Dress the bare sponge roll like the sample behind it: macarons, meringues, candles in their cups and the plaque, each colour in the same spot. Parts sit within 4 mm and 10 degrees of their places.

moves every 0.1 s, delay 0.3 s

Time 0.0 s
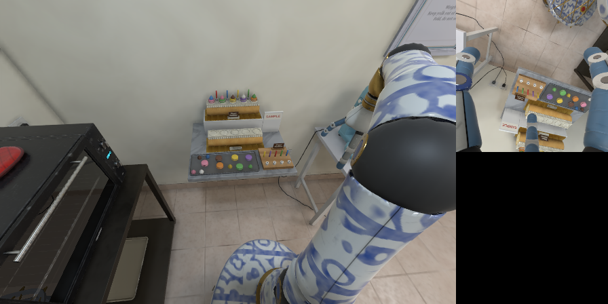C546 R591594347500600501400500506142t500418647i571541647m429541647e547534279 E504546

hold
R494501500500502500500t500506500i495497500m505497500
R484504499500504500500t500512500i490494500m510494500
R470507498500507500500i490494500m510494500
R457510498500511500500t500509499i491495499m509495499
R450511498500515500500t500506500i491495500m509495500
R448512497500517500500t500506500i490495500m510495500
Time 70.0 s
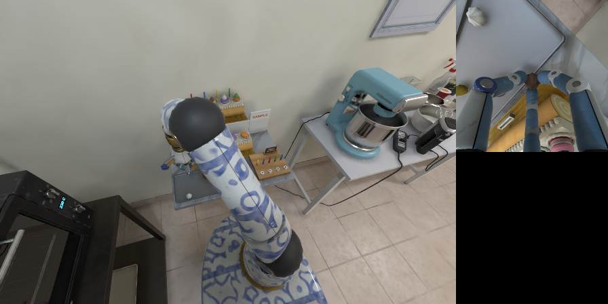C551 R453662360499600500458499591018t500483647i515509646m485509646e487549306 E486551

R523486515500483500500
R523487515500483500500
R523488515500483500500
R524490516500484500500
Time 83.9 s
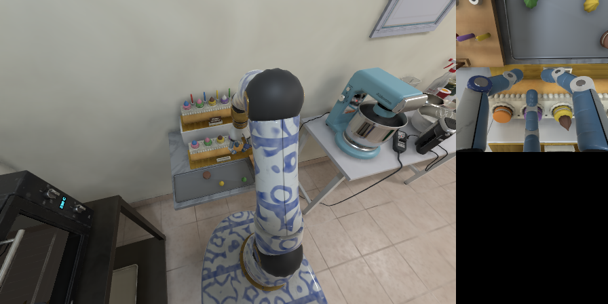C551 R511652376500600501404500527029t500477647i520512647m481511646e517541312 E486551

R508518466
R506512475
R505506483
R503502492
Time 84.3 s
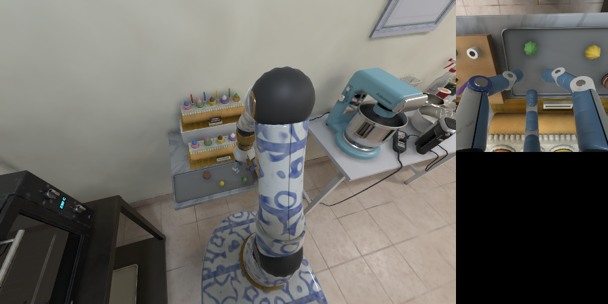C551 R515663359500600500404500527029t500477647i520512647m481511646e519539308 E486551

hold
R500500500
hold
R500501500
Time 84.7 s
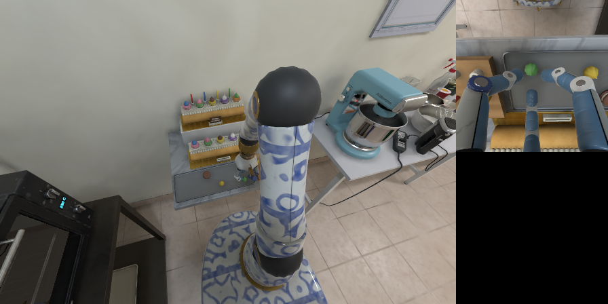C551 R517666353500600500404500527029t500477647i520512647m481511646e520538306 E486551

R500506500
R501511501
R501516500
R500518500
R500514500
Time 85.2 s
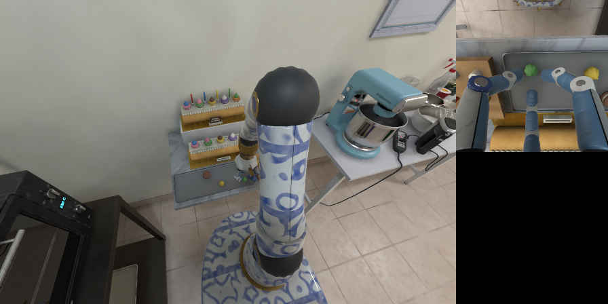C551 R517667353500600500404500527029t500477647i520512647m481511646e520538307 E486551

R500509500
hold
R500501500
hold
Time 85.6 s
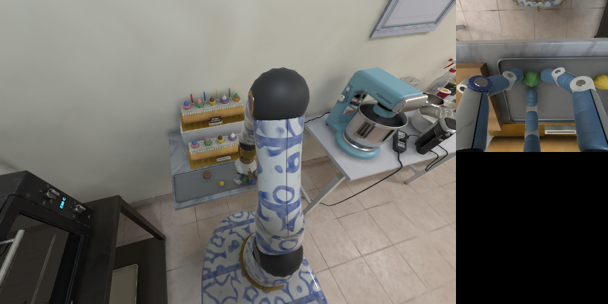C551 R517674353500600500404500527029t500477647i520512647m481511646e519541312 E486551

hold
Rt500506500i496497500m504498501
hold
Rt500506500i495497500m504498500
Rt500505500i495497500m505497500
Rt500503498i496498498m504498498
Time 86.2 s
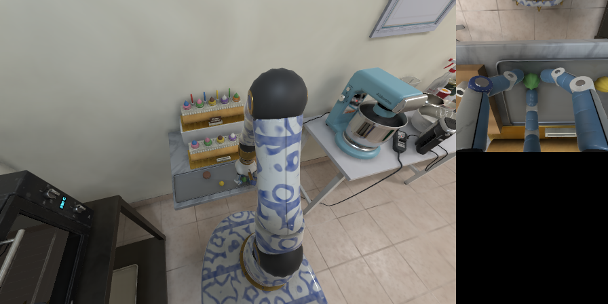C551 R517675353500600500404500527025t500480647i518511647m482510647e519542313 E486551

Rt500505498i494496497m506496497
Rt500504497
Ri495497497m505497497
hold
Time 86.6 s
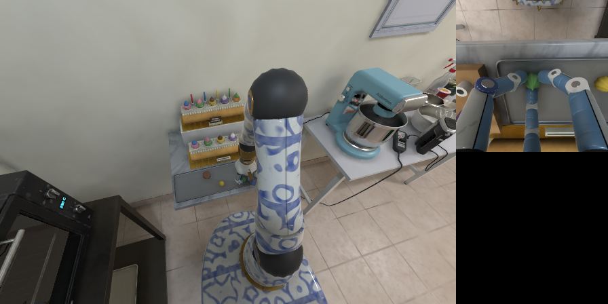C551 R517675353500600500404500527019t500483647i515509647m485509647e519542313 E486551

hold
hold
R500489502
R501477506
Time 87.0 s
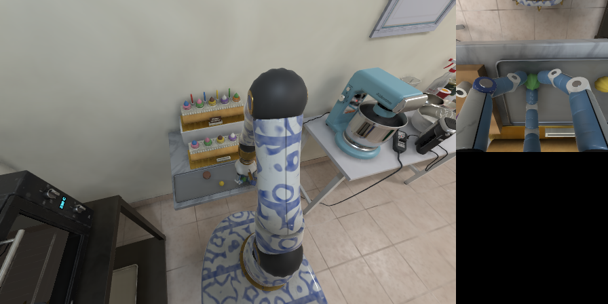C551 R517675353500600500404500527018t500483646i515509646m485509646e519542313 E486551

R502467517
R504463530
R505464539
R506467543
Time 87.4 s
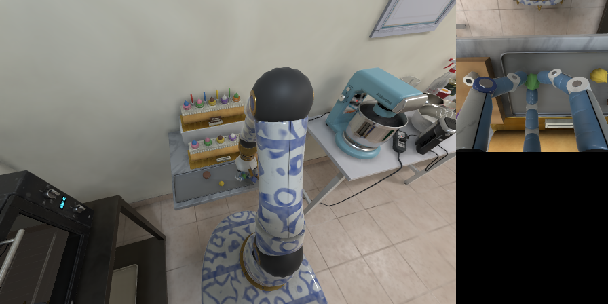C551 R518668355500600500404500527018t500483646i515509646m485509646e520540310 E486551

R506471547
R506476549e498512521
R506483546e497515524
R505490541
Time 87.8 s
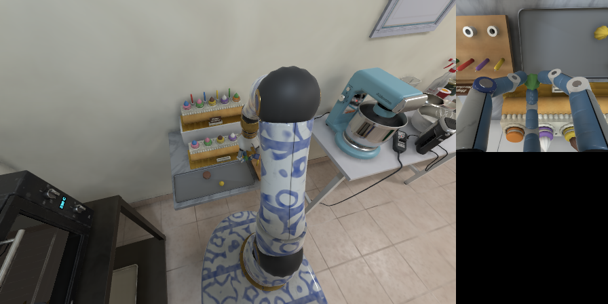C551 R520653372500600500404500527018t500484646i515509646m485509646e522539308 E486551

R504496531
R502500521
R501500510
R501500503
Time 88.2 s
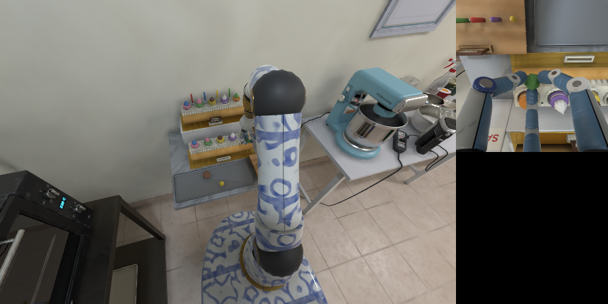C551 R522646390500600499404500527018t500484646i515509646m485509646e521545318 E486551

hold
R500500500
R499500502
R497500511
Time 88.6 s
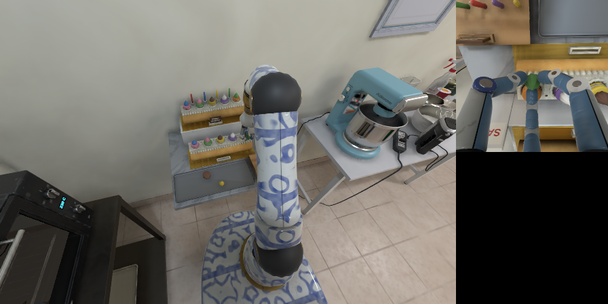C551 R522646394500600500404500527018t500484646i515509646m485509646e521548322 E486551

R495500520
R495503524
R495505522
R497507514
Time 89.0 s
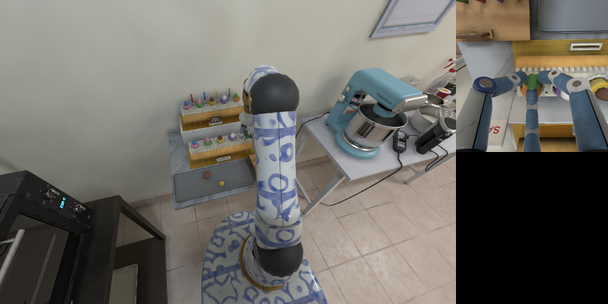C551 R521646397500600500404500527018t500484646i515509646m485509646e521549323 E486551

R499507507
R499504502
hold
R500500500
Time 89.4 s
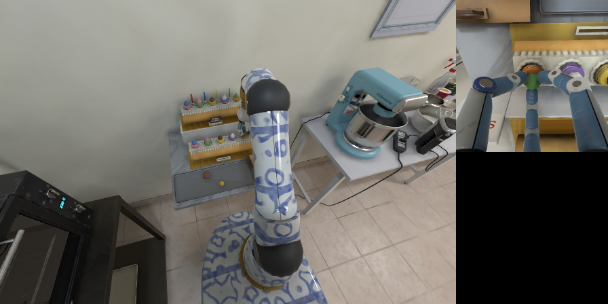C551 R520649405500600500404500527018t500484646i515509646m485509646e520555330 E486551

hold
Rt500503499i496498499m504498499
R500501499t500501500i499499500m501499500
Rt500499500i501500500m499500500
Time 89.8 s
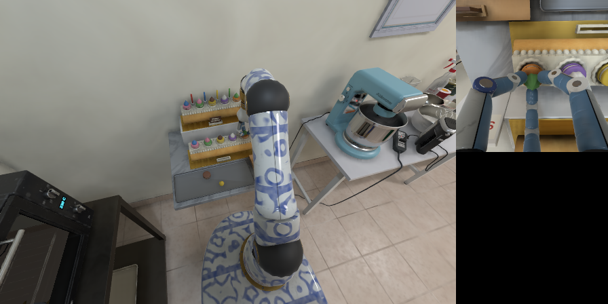C551 R520649406500600500404500527018t500484646i515509646m485509646e520556331 E486551

Rt500499500i501501500m499501500
Rt500498500i502501500m498501500
Rt500497500i502501500m498501500
hold
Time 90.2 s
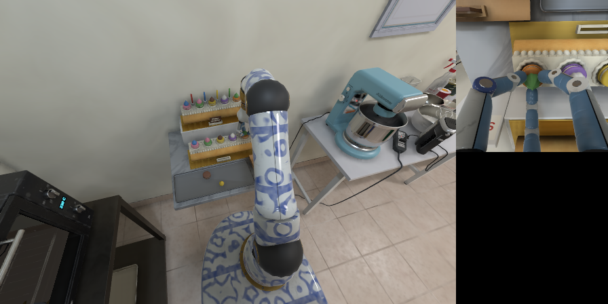C551 R520650405500600500404500527021t500482647i516509647m484509647e520556331 E486551

R500498500t500498500
R500490500i501501500
R500480499t500499500
R502470495500505500500m499501500
R504466490500512500500
R508477480500515500500
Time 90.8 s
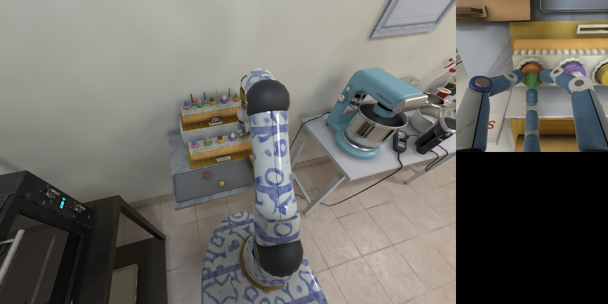C551 R520648405500600500404500527026t500479647i518510647m482510647e520555330 E486551

R512494472500516500500
R512506470500517500500
R512512472499518500500
R510516474499518500500
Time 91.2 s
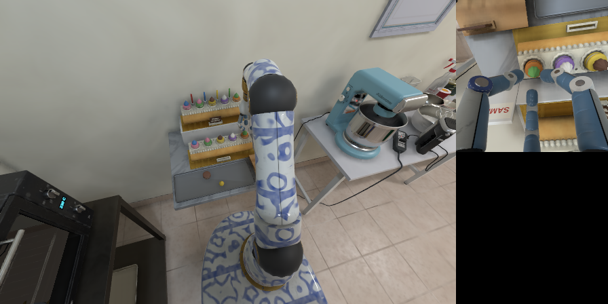C551 R522636399500600501410500543027t500478647i519511647m481511647e521547321 E486551

R510518475500518500500
R509518475500517500500
R510518476499517500500
R510518477499518499500
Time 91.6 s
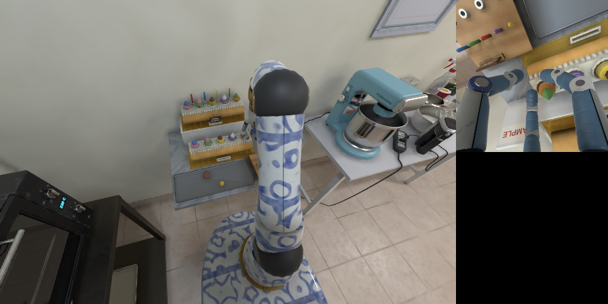C551 R527641388500600500422500563027t500478647i519511647m481511647e521543316 E486551

R510519476500518499500
R510520474500517500500
R510520473500517500500
R511519471500517500500
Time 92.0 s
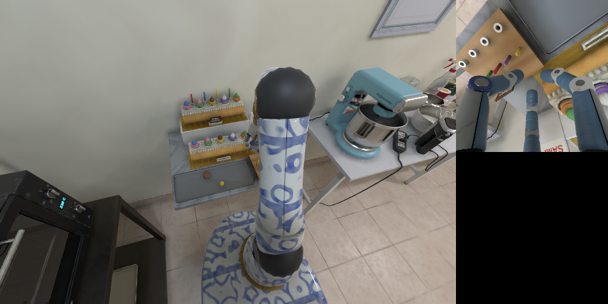C551 R531649378500600500442500581027t500478647i519511647m481511647e522541312 E486551

R511517471500515500500
R510512477500510500500
R506507484499506500500
R503503491
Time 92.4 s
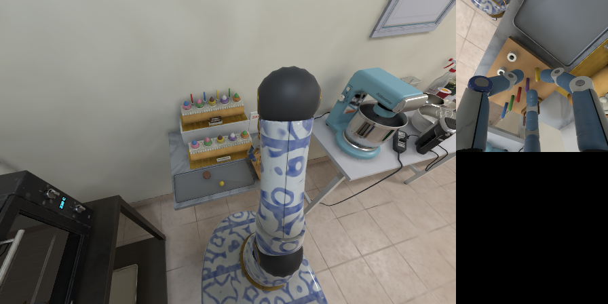C551 R535658366500600501465499594028t500478647i519511647m481511647e522539309 E486551

hold
hold
hold
R500505500
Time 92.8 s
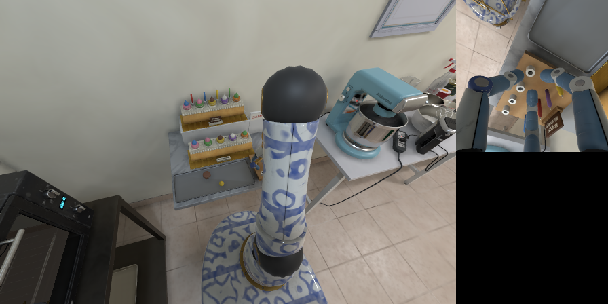C551 R538662359500600500475500597028t500478647i519511647m481511647e524538308 E486551

R501511500e496505509
R501515501
R501516500
R501512500
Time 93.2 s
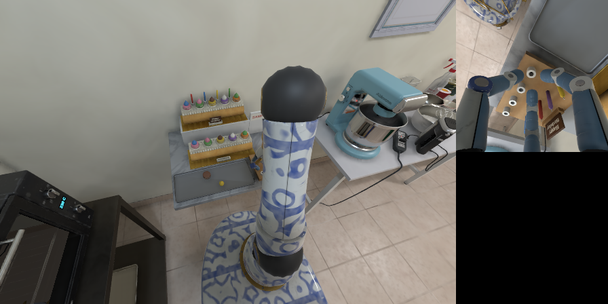C551 R539664359500600500475500597028t500478647i519511647m481511647e523539310 E486551

R500508500
hold
R500501500
hold
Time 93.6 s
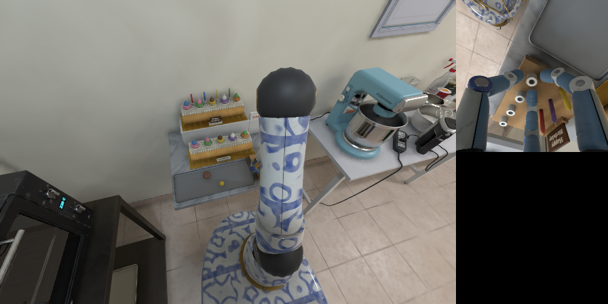C551 R539669359500600500475500597028t500478647i519511647m481511647e523542313 E486551

hold
Rt500503500i497498500m502498500
Rt500505500i496497500m504497500
Rt500505500i496497500
Rt500505500i495497500m505498500
Rt500505500i495498500m505498500
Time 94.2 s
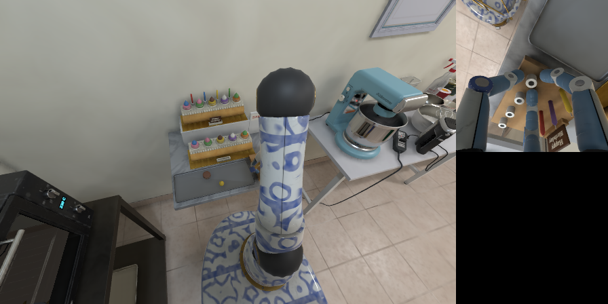C551 R539670359500600500475500597025t500480647i518510647m481511647e523542314 E486551

Rt500505500i495498500m505498500
Rt500501500i495497500m505497500
Rt500502499i498498499m502498499
Rt500505497i494496496m506496496
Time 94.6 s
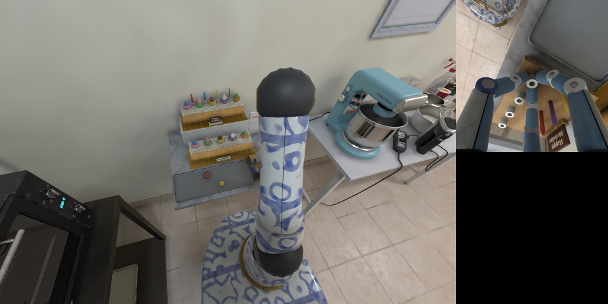C551 R539670359500600500475500597014t500486647i513507647m487508647e523542314 E486551

Rt500507496i492496495m507496495
Rt500507497
Ri493497496
hold
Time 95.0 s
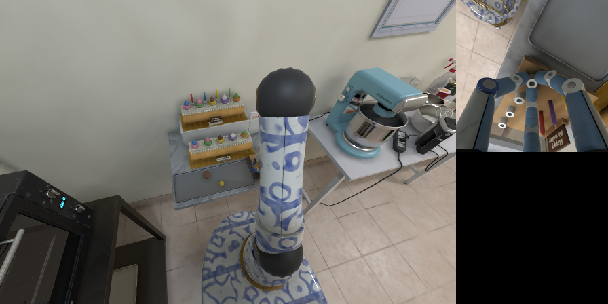C551 R539670359500600500475500597011t500486647i511506647m488507647e523542314 E486551

Rt500505498
hold
R500498500
R500490500
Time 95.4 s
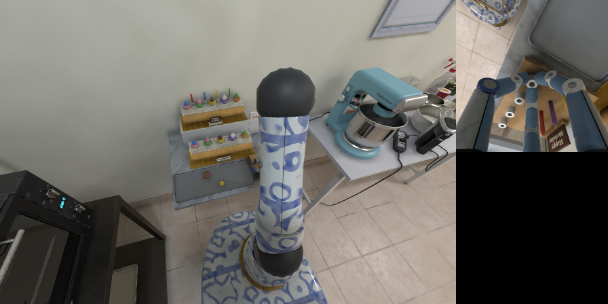C551 R539670359500600500475500597011t500487647i511506646m488507646e523542314 E486551

R499479501
R494466503
R487457506
R477456511
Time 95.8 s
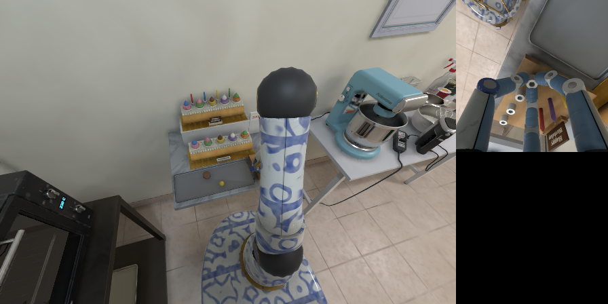C551 R539667359500600500475500597011t500487647i511506646m488507646e523541313 E486551

R469460517
R462466520
R457470521500500500500
R455475522
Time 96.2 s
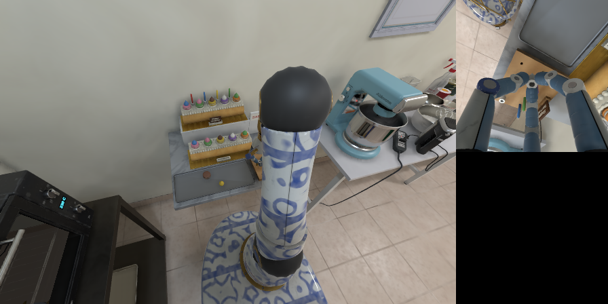C551 R530648363500600500475500597011t500487647i511506646m488507646e521535300 E486551

R454479523
R452482524
R452486523
R452490524
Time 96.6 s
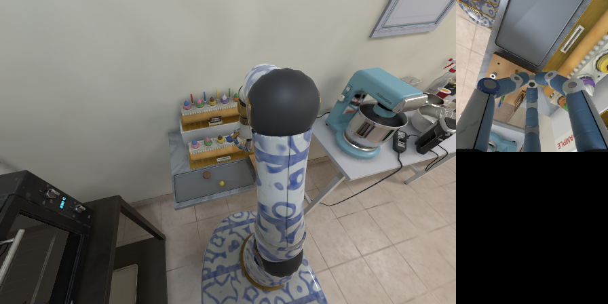C551 R513637371500600500475500597011t500487647i511506646m488507646e517536300 E486551

R451493524
R451498524
R451503524
R453512523
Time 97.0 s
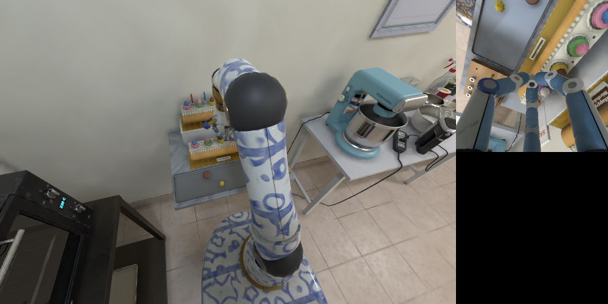C551 R492631381500600499475501597011t500487647i511506646m488507646e509540306 E486551

R457520521
R469530516
R482535510
R492529504t500506497i494496497
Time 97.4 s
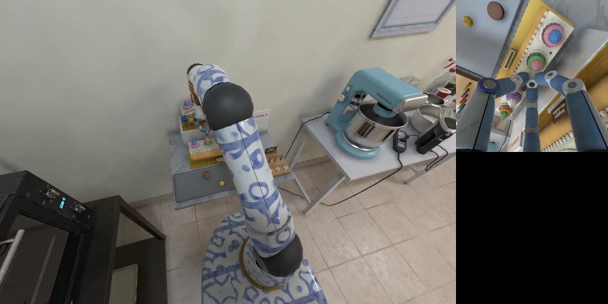C551 R471634391500600499475501597011t500487647i511506646m488507646e499550317 E486551

R498520501
R501510500
R501503500
hold
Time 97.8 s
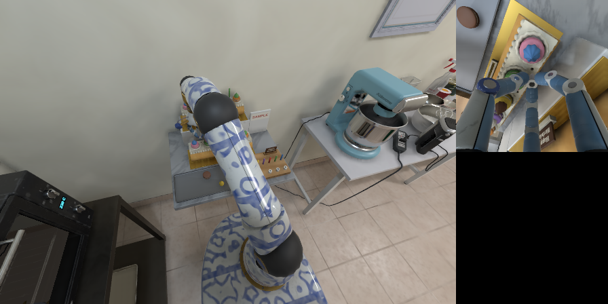C551 R464647395500600499475501597011t500487646i511506646m488507646e492559323 E486551

hold
R501501500
R500502500
R500504500
R500505500
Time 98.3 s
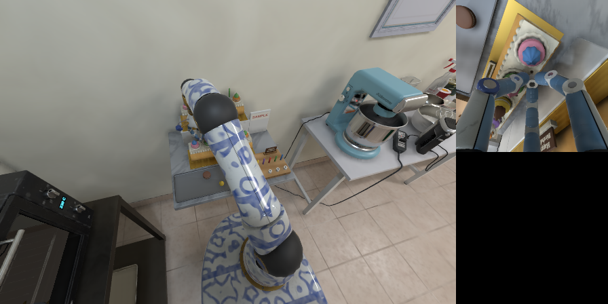C551 R464649395500600500475500597011t500487646i512506646m488507646e492560324 E486551

R500506500
R500505500
R500505499
R500505499
